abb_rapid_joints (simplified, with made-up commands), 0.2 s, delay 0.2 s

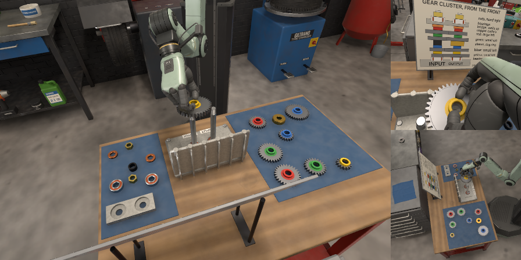R joints 4 4 127 22 -93 13, 547 87 228, -2 41 -91, 100 1 -2, 13, tips 21 33 130, 23 77 131, 8 54 76, -14 51 68. Torso joints 708. Base. Camera 1082 242 666, -68 -20 -70, -23 97 -6
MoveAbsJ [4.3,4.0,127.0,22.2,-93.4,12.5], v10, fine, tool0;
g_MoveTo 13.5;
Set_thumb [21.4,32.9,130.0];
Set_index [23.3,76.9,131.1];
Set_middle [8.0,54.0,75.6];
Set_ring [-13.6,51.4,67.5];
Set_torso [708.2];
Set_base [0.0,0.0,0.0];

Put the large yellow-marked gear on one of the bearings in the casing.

MoveAbsJ [7.3,4.3,125.4,23.7,-93.3,9.7], v60, fine, tool0;
g_MoveTo 0.0;
Set_thumb [24.4,50.9,120.0];
Set_index [26.3,59.8,121.8];
Set_middle [8.1,53.2,76.2];
Set_ring [-13.6,50.5,68.0];
